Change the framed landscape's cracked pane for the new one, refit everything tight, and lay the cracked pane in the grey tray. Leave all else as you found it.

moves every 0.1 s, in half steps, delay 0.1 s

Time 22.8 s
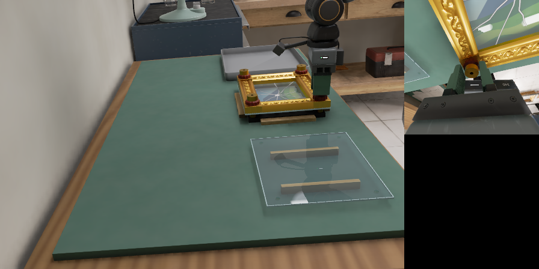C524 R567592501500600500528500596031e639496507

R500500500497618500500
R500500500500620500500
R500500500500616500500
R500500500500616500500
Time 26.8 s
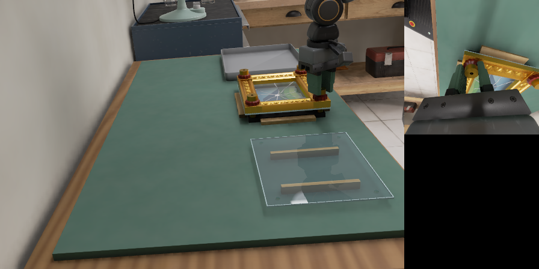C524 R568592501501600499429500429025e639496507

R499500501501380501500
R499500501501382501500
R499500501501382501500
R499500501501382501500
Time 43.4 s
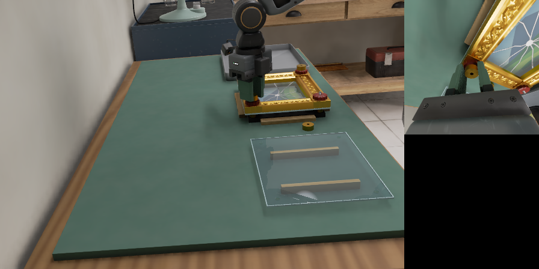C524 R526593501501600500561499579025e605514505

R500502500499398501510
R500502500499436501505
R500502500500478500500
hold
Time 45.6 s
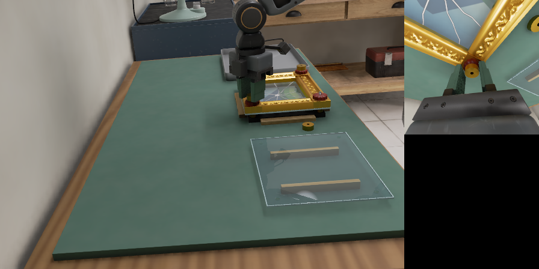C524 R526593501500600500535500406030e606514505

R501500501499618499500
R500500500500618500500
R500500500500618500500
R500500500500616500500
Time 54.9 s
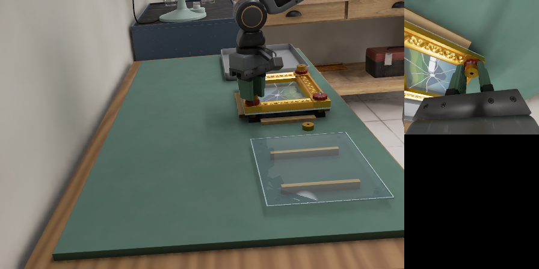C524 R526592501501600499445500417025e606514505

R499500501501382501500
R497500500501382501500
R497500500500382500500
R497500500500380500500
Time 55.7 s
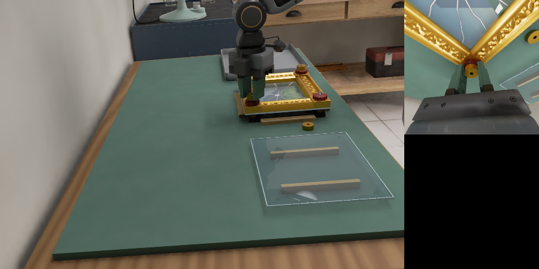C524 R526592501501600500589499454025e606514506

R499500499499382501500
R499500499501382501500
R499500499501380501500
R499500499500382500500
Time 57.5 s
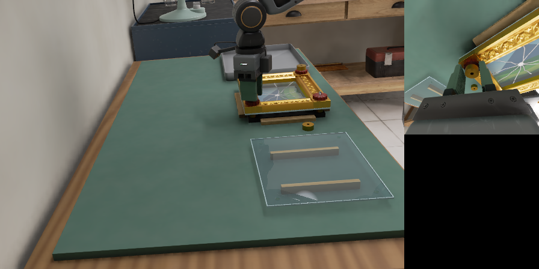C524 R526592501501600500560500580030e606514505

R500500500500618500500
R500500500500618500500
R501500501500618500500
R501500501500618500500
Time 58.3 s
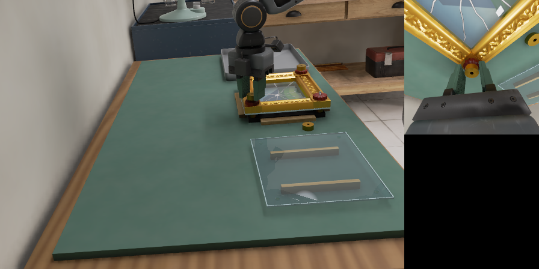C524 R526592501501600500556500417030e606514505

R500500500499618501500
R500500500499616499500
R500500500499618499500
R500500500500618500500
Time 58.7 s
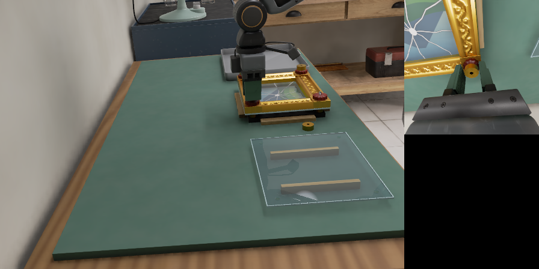C524 R526592501501600499481500402030e606514506

R500500500500618500500
R500500500500616500500
R500500500500620500500
R500500500500618500500
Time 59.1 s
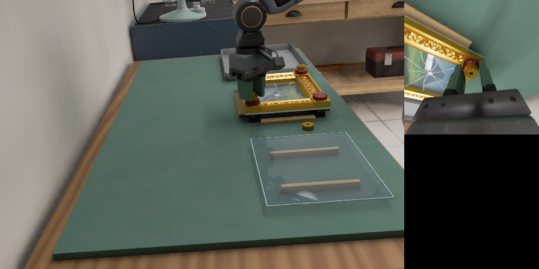C524 R526592501501600500411501454030e606514505

R500500500500618500500
R500500500500616500500
R500500500499618501500
R500500500499618501500
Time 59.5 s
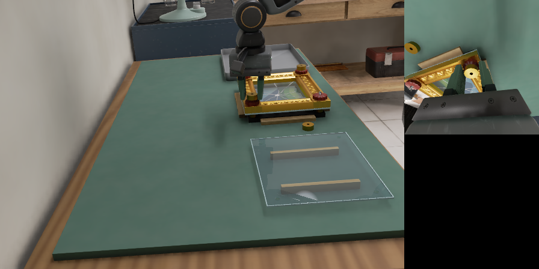C524 R526592500501600500414501551030e606514505

R501500501500618500500
R500500500500608500469
R500500500500570500500
hold
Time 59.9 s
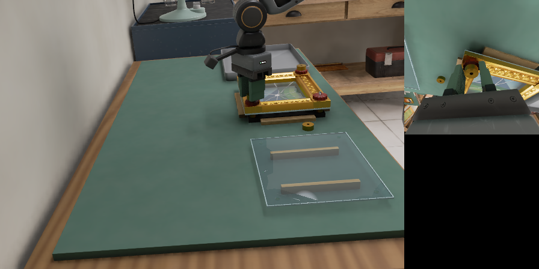C524 R526592501500600500468500595030e606514505

hold
hold
hold
R500500500500492500500
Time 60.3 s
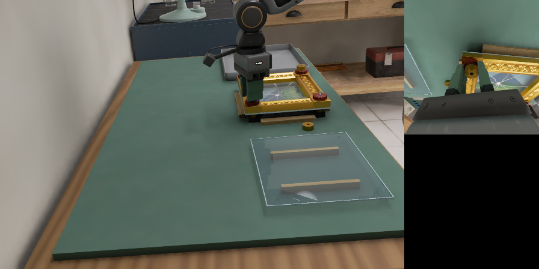C524 R526592501500600500472500596026e606514505

R500500500500450500500
R500500500500406500500
R500500500500386500500
R500500500500382500500
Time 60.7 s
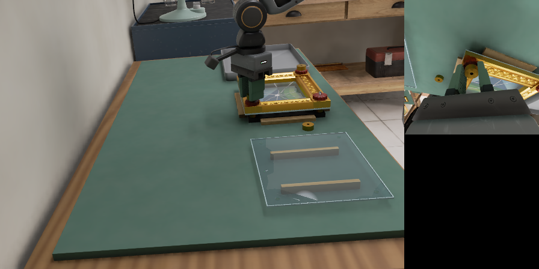C524 R526592501500600500431501572025e606514505

R500500500500382500500
R499500501500380500500
R499500501500382500500
R499500501501382501500
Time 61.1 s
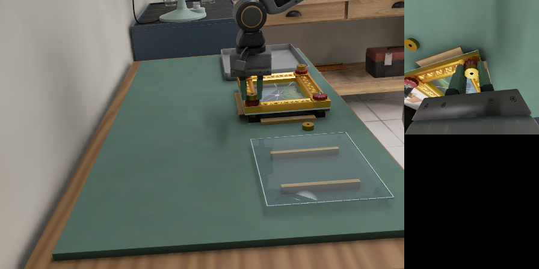C524 R526592501501600499400501491025e606514506

R499500501501380501500
R499500501501382501500
R499500501500382500500
R499500501500382500500
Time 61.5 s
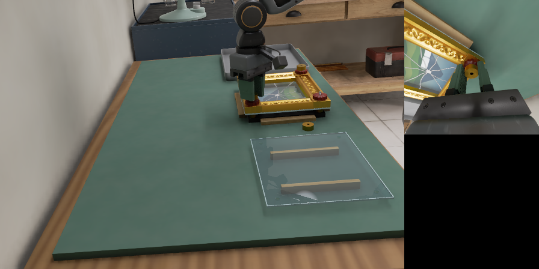C524 R526592501501600499446500416025e606514506

R499500501501384501500
R497500500501382501500
R497500500500380500500
R497500500500382500500
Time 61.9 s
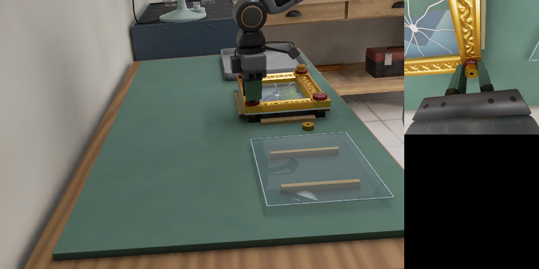C524 R526592501501600500532499405025e606514506

R497500500500384503500
R497500500499382501500
R497500500500382500500
R499500499501380501500
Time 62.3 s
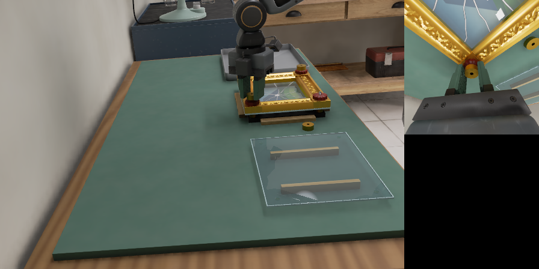C524 R526592501501600499594499465025e606514506

R499500499501382501500
R499500499500382500500
R500500500500382500500
R500500500500384500500
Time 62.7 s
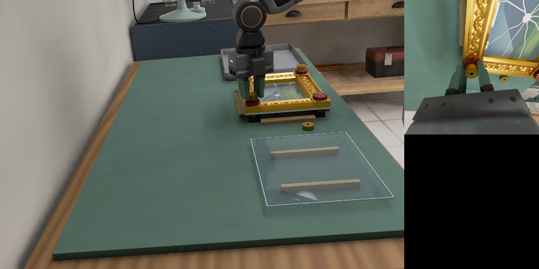C524 R526592501501600500585499552025e606514506

R500500500500382500500
R500500500500390500510
R500500500500432500505
hold
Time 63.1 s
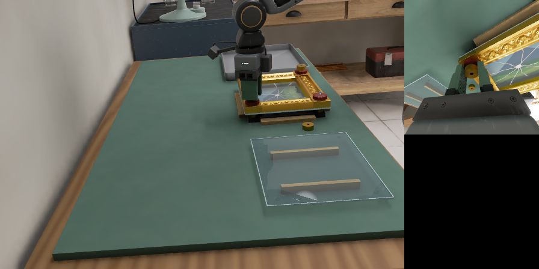C524 R526592501501600500520500598026e606514505

hold
R500500500500500500500
hold
hold
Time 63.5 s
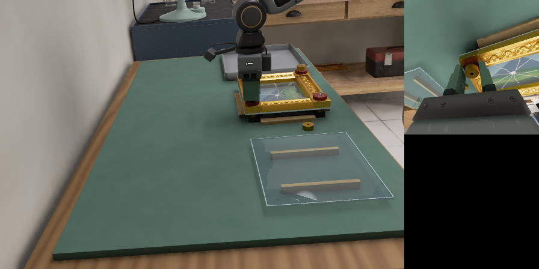C524 R526592501501600500516500599030e606514505

hold
R500500500500550500500
R500500500500600500500
R500500500500618500500
R500498500500618500500
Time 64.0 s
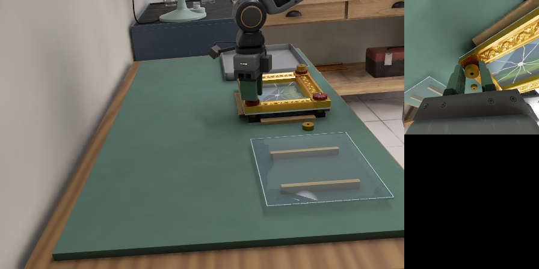C524 R526592501501600500560500580030e606514505

R500498500500618500500
R500498500500618500500
R500500500500616500500
R500500500500618500500
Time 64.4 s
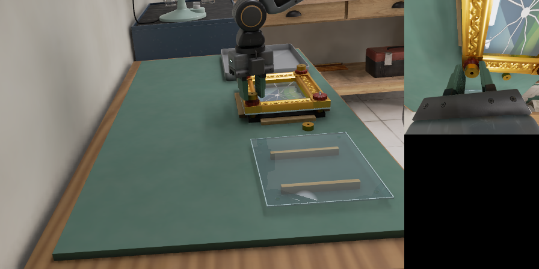C524 R526592501501600500600499492030e606514505

R500500500500618500500
R500498500500618500500
R500498500500616500500
R500500500500610500469
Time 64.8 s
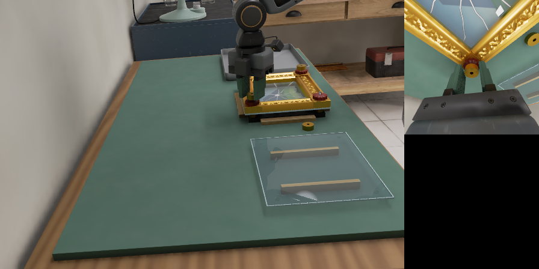C524 R526592501501600500565499424030e606514505

R500500500500568500500
hold
hold
hold
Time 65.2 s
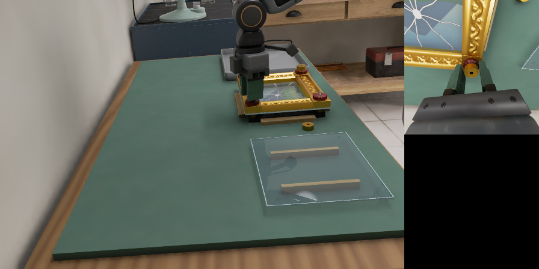C524 R526592501501600500528500404027e606514505

hold
R500500500500492500500
R500500500500452500500
R500500500500406500500
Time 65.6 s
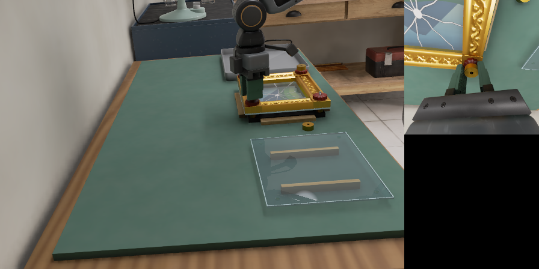C524 R526592501501600500535500406026e606514505

R500500500500386500500
R500500500500386500500
R499500501500384500500
R499500501500382500500
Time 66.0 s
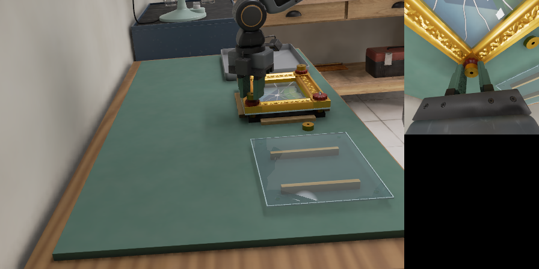C524 R526592500501600500593499464026e606514505

R499500501500384500500
R499500501500384500500
R499500501500382500500
R499500501500384500500
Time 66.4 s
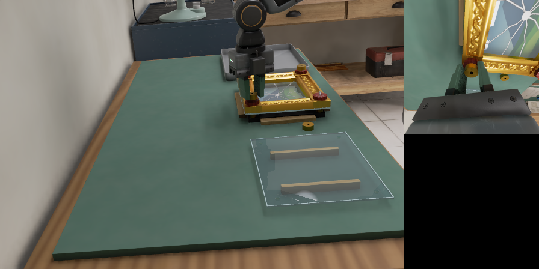C524 R526592500501600500587499550026e606514505

R499500501500384500500
R499500501500392500500
R499496501501432501500
R499492501500476503500
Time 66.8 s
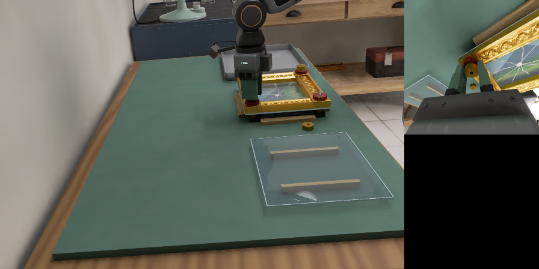C524 R526592501501600500523500597026e606514505

R499488501
R500490500
R501494499
hold
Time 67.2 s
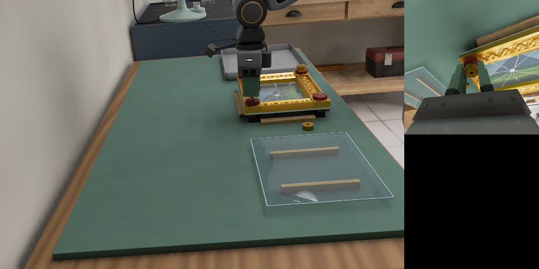C524 R526590501500600500519500598026e607513506

hold
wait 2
R500500497500514500500
R502500496499534499500
R505498493499558499500
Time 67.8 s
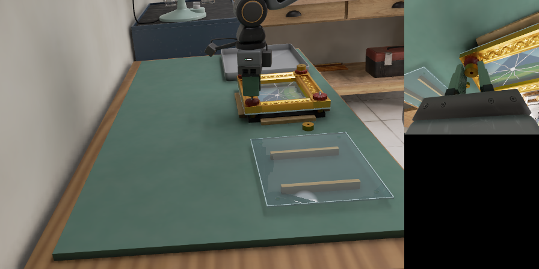C524 R526590500500600500527500596026e607513505

R506498489500580500500
R508500488500590500500
R509500486500596500500
R509498486500600500500
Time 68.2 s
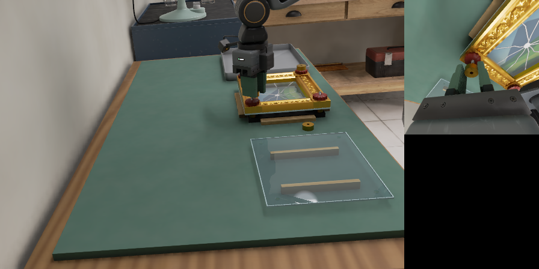C524 R528590498500600499577500564026e608512504

R508498485500600500500
R508500488499598499500
R508500488499598499500
R509498486499598499500
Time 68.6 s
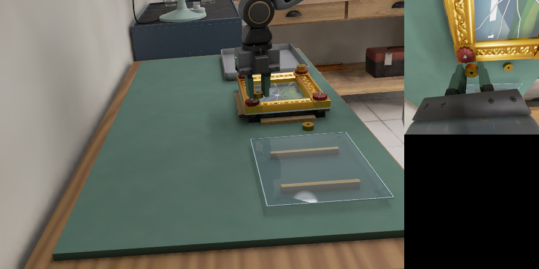C524 R529589495501600500600499493026e609511503

R509498486500600500500
R508500488500600500500
R508500488500598500500
R506500486500598500500
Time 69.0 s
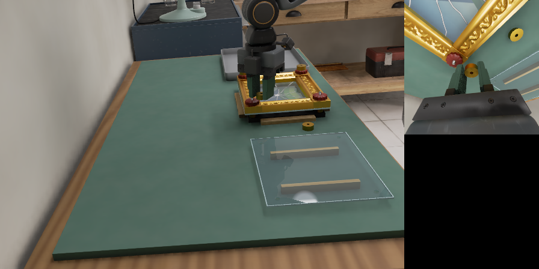C524 R531589492501600500568499427026e611510502

R508498485500600500500
R509498486499600499500
R509500486499600499500
R508500488500600500500
